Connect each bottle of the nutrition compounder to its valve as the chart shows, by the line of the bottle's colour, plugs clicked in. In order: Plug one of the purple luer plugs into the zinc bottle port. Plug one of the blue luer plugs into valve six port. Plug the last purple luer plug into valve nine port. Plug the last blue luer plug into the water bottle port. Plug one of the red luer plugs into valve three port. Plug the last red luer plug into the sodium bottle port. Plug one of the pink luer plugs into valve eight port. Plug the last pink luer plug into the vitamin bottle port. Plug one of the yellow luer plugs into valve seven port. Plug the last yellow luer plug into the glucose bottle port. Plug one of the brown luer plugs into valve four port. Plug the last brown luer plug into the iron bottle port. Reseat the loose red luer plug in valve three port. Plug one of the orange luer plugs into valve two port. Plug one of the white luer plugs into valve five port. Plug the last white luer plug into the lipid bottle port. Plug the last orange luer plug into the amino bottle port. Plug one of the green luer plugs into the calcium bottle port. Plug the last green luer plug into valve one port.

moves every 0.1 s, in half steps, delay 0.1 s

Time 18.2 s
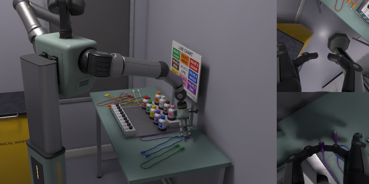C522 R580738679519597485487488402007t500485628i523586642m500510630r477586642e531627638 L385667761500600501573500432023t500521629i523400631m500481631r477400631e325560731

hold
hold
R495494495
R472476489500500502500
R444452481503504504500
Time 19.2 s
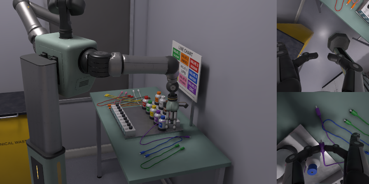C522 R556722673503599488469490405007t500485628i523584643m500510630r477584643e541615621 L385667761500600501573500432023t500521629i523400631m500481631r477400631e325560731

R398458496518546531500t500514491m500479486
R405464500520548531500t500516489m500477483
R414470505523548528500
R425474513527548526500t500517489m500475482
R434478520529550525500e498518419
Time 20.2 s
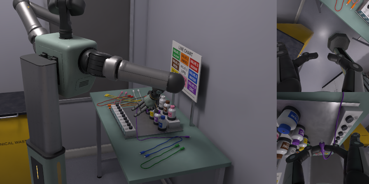C522 R517707683475583550408496461006t500486629i523584643m500510630r477584643e542621578 L385667761500600501573500432023t500521629i523400631m500481631r477400631e325560731

R497494541538550506500
R508496545537552504500
R518498546536552500500
R529502550538550495500e488552514
R539504550535550492500
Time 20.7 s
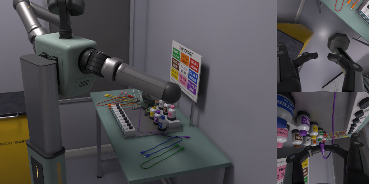C522 R520705698508558581401499510006t500486629i523584643m500510631r477584643e538633571 L385667761500600501573500432023t500521629i523400631m500481631r477400631e325560731

R554508552535550490500
R559514549530546489500
R556522541521534490500
R546526531511518494500
R529516515
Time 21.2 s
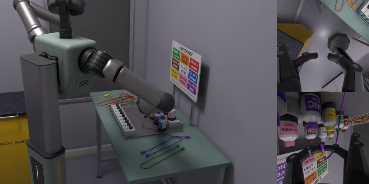C522 R535709711539538584410500543006t500486629i523584643m500510631r477584643e533650583 L385667761500600501573500432023t500521629i523400631m500481631r477400631e325560731

R509504503t500515490m500476483
Rt500514491m500478485
Rt500510494i500503498m500483490r500503498
R500500498t500508495m500487493
Ri500504497r500504497
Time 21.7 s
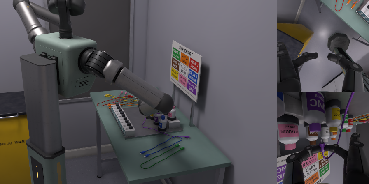C522 R537709711540538584410500543006t500486629i523584643m500510631r477584643e533651584 L385667761500600501573500432023t500521629i523400631m500481631r477400631e325560731

R502502500
R502502500
hold
hold
R507506493508502501500
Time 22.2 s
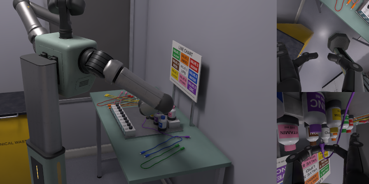C522 R537710711540538583410500544006t500486629i523583644m500510631r477583644e533651584 L385667761500600501573500432023t500521629i523400631m500481631r477400631e325560731

R514514489514502500500
R512518490512502500500t500509495i500506496m500486492r500506496
R507518493t500508495m500487492
R503516495m500487493
R502510498502500500500
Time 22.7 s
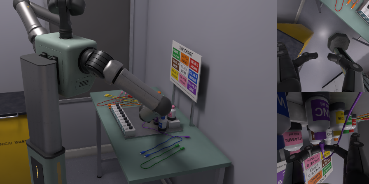C522 R540714710541531586411496545006t500486629i523584643m500510631r477584643e531654584 L385667761500600501573500432023t500521629i523400631m500481631r477400631e325560731

R497508494t500509495m500486492
R496508490t500511494m500483490
R496508489t500512492m500481487
R494508489498500500500t500514491m500479485e504496501
R494508489494500503500t500515490m500476483
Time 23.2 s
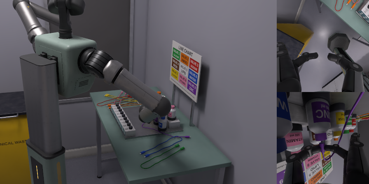C522 R539714709542530586411496545006t500486629i523584643m500510631r477584643e531654584 L385667761500600501573500432023t500521629i523400631m500481631r477400631e325560731

R494508487490500504500t500517488m500474480
R494508487490500504500
R496508487490500504500
R496506489
hold
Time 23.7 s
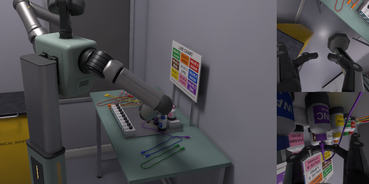C522 R539715709541536584411496545006t500486629i523584643m500510631r477584643e532652583 L385667761500600501573500432023t500521629i523400631m500481631r477400631e325560731

hold
hold
R494506487
R493506485
R494508487
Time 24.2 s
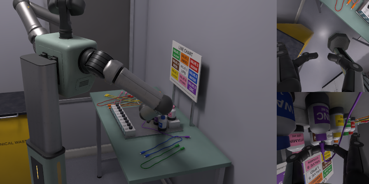C522 R539715708541536584411496545006t500486629i523584643m500510631r477584643e532652583 L385667761500600501573500432023t500521629i523400631m500481631r477400631e325560731

R494512489
R494514489
R496516489
R496516489
R494518489
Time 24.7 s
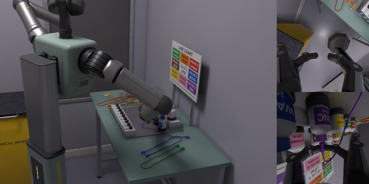C522 R539716708541536584411496545006t500486629i523584643m500510631r477584643e532653583 L385667761500600501573500432023t500521629i523400631m500481631r477400631e325560731

R494518489
R494520489
R494518489
hold
R496510489
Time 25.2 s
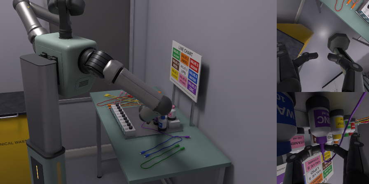C522 R539717708541536584411496545006t500486629i523584643m500510631r477584643e531653584 L385667761500600501573500432023t500521629i523400631m500481631r477400631e325560731

R496504490
hold
hold
hold
hold
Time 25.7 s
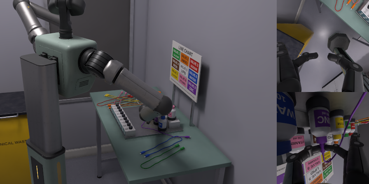C522 R539717708541536584411496545006t500486629i523584643m500510631r477584643e531653583 L385667761500600501573500432023t500521629i523400631m500481631r477400631e325560731

R499498496500500500500
hold
hold
hold
R500498498500500500500
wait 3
Rt500515489m500476482
Rt500507495i500502499m500488493r500502499
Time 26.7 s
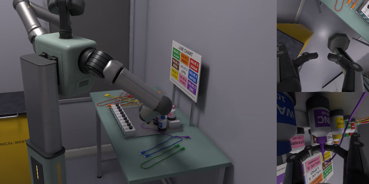C522 R539717708541536584411496545006t500486629i523584643m500510631r477584643e531653583 L385667761500600501573500432023t500521629i523400631m500481631r477400631e325560731

Rt500499500i500501500m500499500r500501500
Rm500501500
Rt500499500
Rt500499500i500499500m500501500r500499500
Rt500498500i500503498m500503500r500503498
Rt500494500i500506496m500506500r500506496
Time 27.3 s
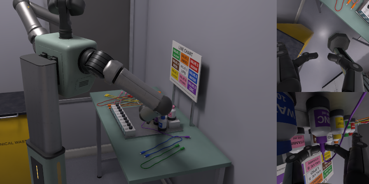C522 R539716708541536584411496545010t500484629i523584643m500512632r477584643e531653583 L385667761500600501573500432023t500521629i523400631m500481631r477400631e325560731

Rt500491500i500512492m500510499r500512492
Rt500494500i500512492m500507499r500512492
Rt500498499i500511492m500503499r500511492
Rt500501500i500508494r500508494
Rt500501500
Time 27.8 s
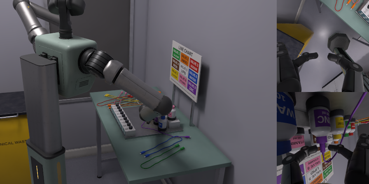C522 R539716708541536584411496545024t500478629i523599633m500520631r477599633e531653583 L385667761500600501573500432023t500521629i523400631m500481631r477400631e325560731

Ri500504497r500504497
hold
hold
hold
R494486491487502508500
